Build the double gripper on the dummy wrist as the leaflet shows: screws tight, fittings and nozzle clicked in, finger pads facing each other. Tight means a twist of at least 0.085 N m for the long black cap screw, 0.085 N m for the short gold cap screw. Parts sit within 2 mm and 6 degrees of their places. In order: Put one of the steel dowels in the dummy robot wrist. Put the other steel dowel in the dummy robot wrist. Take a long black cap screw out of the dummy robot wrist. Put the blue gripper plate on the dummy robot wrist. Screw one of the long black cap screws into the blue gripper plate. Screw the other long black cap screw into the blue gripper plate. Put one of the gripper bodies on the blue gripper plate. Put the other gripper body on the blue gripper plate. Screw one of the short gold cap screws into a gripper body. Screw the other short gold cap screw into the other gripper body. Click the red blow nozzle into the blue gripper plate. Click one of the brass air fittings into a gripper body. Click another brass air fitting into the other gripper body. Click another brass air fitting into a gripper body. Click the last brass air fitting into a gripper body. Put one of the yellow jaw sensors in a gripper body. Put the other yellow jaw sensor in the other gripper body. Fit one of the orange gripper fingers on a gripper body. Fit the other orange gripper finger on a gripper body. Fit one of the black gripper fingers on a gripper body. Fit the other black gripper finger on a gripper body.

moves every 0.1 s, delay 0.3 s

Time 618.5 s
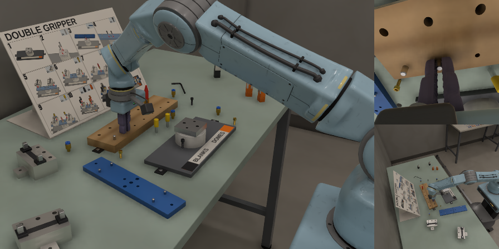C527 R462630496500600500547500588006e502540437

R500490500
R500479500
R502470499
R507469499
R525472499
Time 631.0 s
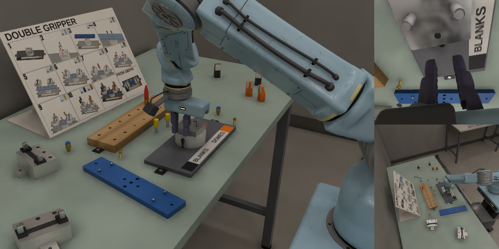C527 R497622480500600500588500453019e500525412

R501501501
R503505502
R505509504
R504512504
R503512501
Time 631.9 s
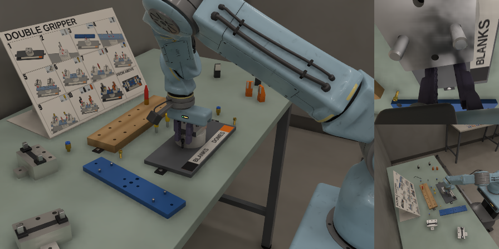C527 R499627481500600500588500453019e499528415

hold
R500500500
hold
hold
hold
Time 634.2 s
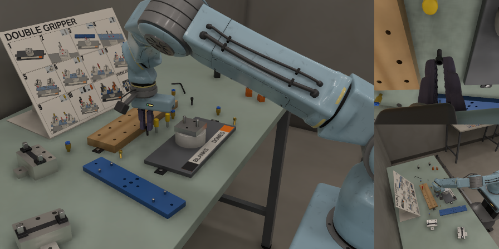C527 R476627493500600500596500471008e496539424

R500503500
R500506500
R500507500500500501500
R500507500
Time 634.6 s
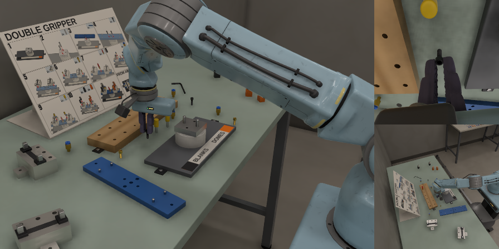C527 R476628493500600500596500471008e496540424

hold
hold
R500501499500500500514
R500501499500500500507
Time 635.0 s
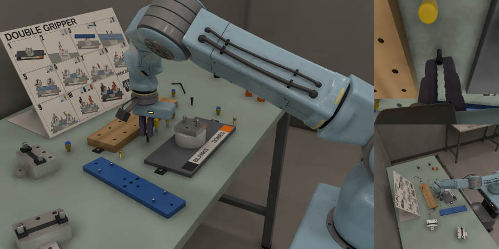C527 R476630493499600500596501471008e496541424

R500501500
hold
hold
hold
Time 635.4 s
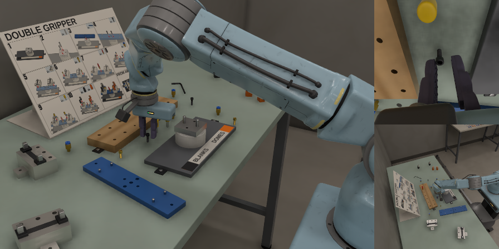C527 R476631493499600500596501471015e496541424

R499498500
R499495500
R499487500
R499481497500498500500
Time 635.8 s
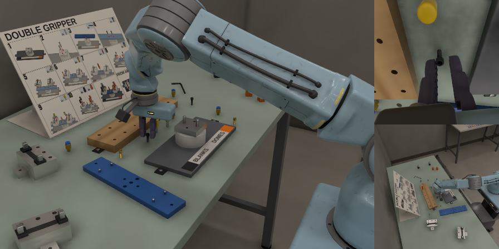C527 R476630493499600500596501471015e496541424

R498484485500492500500
R497491472500484500500
R495497463500479500500
R495501460500477500540e501484473
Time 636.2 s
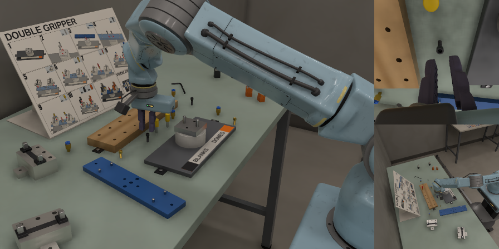C527 R475625492499600500596501473015e497538423

R495504457500475500540
R495504457500475499540
R495504456500475499540
R495505456500476500536
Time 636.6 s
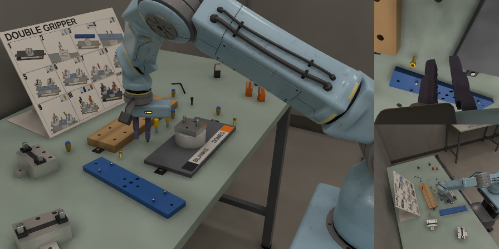C527 R473624473499600500599501511023e498528410

R495504457500476500500
R495503457500475500500
R495504457500475499500
R495504461501478499500e503494478
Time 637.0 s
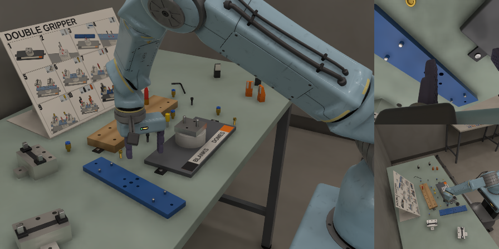C527 R471626454499600500589501547071e501521401

R496503469500483500500e502495482
R498502478500488500500
R499501489500494500500
R499501496500498500500
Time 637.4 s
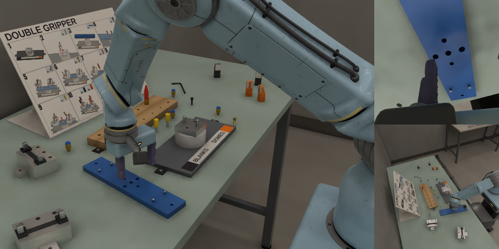C527 R469628437500600500568500573071e502518392

R500500500
hold
R500501501
R498507504
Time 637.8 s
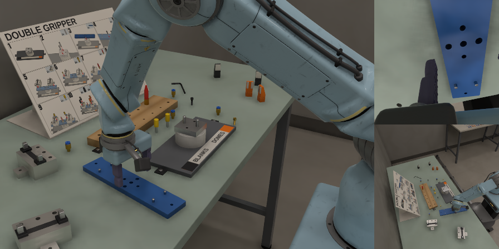C527 R469628434500600500564500577071e502517391

R496513507
R498515507
R501515504
R502509502
hold
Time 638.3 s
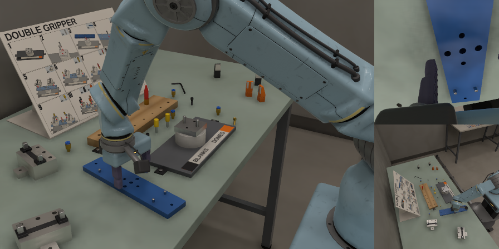C527 R468632436500600500564500577071e500521393

hold
R500500500500500500460
R500500500500500500460
R500500500500500500460
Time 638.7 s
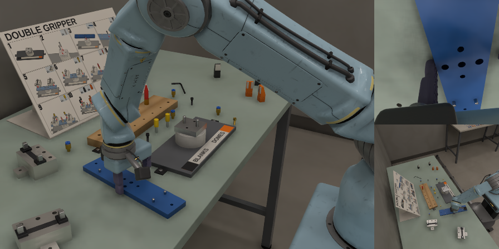C527 R468635437500600500564500577071e499522394

R500500500500500500460
R500500500500500500490
R500500500500500500490
R500500500500500500490
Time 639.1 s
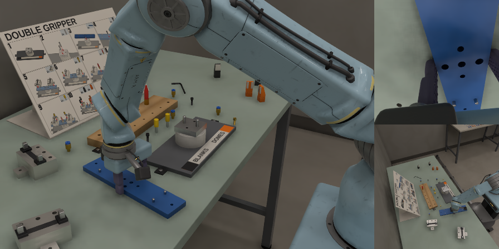C527 R468635437500600500564500577057e499522394

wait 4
R500488500
R500474501500501500500
R505461509500505500500
R510456518500512500500
R516465529500519500500
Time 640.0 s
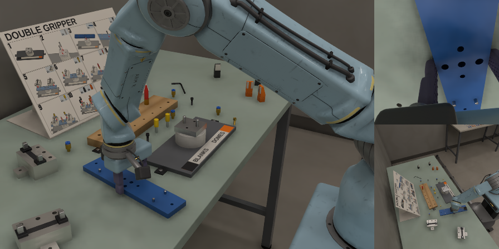C527 R468632437500600500564500577057e502519394

R521479537501524500500e504496509
R523488542501527499500e500502513
R524490542500529499500e499504518
R524491542500528500500e499505520
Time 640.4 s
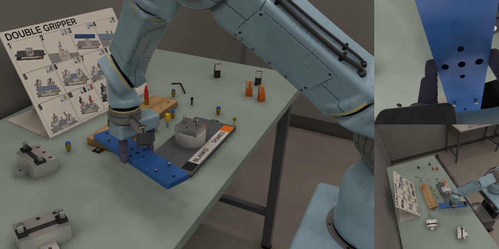C527 R473617446499600500579501561057e507512396

R523491541501527500500
R523491541501528500500
R524491541500528499500
R524491541500527499500
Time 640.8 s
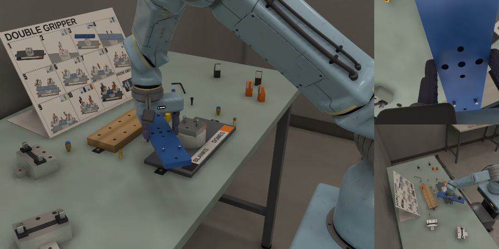C527 R484613464500600500598500522057e506514404

R523491540500527500500
R520492536500524500500
R517496531500520499500
R512506520500513499500e494515514
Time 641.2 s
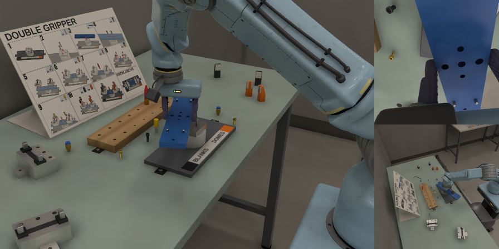C527 R494609482500600500598500479057e506517415

R506514509500506500500
R502511502500502500500
R501503500
hold
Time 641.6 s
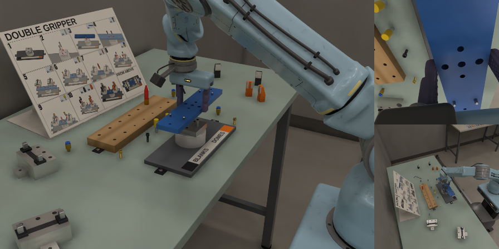C527 R501610494500600500589500454057e504523422

hold
R497501501
R495503501
R496503501
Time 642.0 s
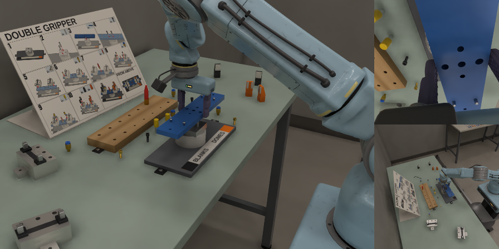C527 R501613494500600500588500453057e504524422

R499501500
R501503500
R501506500
R501504500
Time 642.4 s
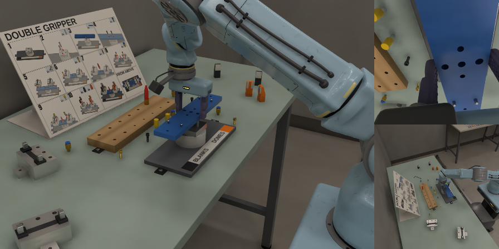C527 R499614495500600500588500453057e503525423

hold
hold
hold
R500502500
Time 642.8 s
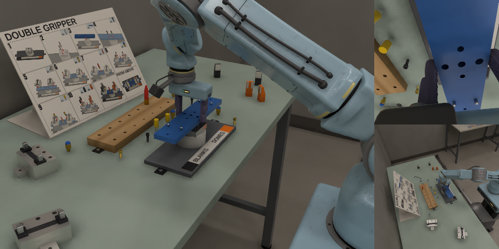C527 R499616495500600500588500453057e503526423

R500506500
R500509500
R500508499
hold
R500500500
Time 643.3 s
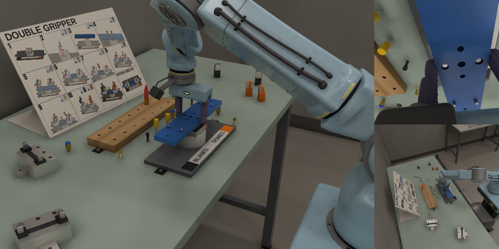C527 R499618495500600500588500453057e503527424

R500500500
hold
R500501500500500500515
R500501500500500500513
hold
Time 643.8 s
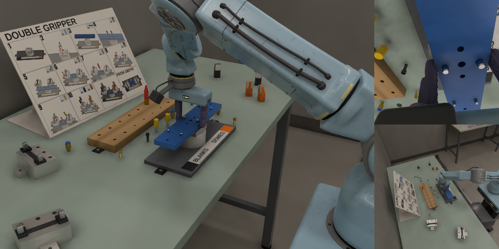C527 R499620495500600500588500453057e502528424

hold
hold
hold
R500499500
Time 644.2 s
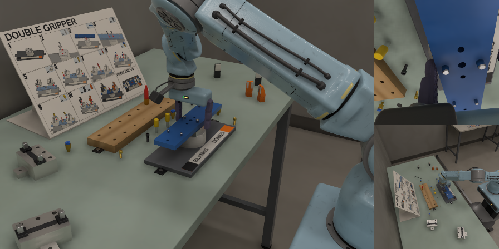C527 R499620495500600500588500453071e502529424

R499496500
R499486500
R497477500500499500500
R485476499500493500500
R471480497500487500460
R460489495500482500460
